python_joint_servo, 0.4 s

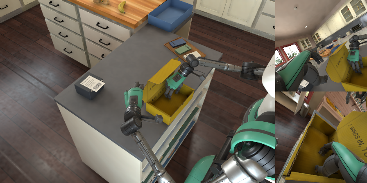R joints 40 34 -39 99 66 -72 -35, 492 -80 878, 6 -1 -100, 30 95 1, 40, tips 15 19 124, 24 75 125, 6 74 126, -10 40 66, -22 39 59. L joints 30 43 -8 103 102 -56 -36, 536 169 1081, 27 -62 -73, -50 56 -66, 47, tips 15 -15 124, 24 -77 125, 6 -78 125, -10 -40 66, -21 -39 59. Torso joints 277. Base. Camera 157 704 1871, 39 -52 -76, -80 -59 0
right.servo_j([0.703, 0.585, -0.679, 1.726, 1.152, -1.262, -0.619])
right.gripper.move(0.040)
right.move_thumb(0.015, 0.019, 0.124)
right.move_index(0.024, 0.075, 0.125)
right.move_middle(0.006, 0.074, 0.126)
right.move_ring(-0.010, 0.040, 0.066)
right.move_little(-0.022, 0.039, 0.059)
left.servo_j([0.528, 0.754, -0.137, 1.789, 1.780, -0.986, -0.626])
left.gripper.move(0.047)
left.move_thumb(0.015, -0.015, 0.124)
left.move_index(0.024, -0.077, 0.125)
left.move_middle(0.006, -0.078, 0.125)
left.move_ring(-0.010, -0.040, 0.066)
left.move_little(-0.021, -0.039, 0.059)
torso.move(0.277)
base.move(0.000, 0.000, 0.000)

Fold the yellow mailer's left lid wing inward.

right.servo_j([0.684, 0.585, -0.686, 1.702, 1.150, -1.242, -0.646])
right.gripper.move(0.047)
right.move_thumb(0.015, 0.014, 0.125)
right.move_index(0.025, 0.078, 0.126)
right.move_little(-0.021, 0.039, 0.059)
left.servo_j([0.607, 0.724, -0.199, 1.632, 1.818, -1.040, -0.433])
left.gripper.move(0.046)
left.move_thumb(0.015, -0.016, 0.124)
left.move_index(0.024, -0.078, 0.125)
left.move_middle(0.006, -0.077, 0.125)
left.move_ring(-0.011, -0.040, 0.066)
left.move_little(-0.021, -0.039, 0.060)
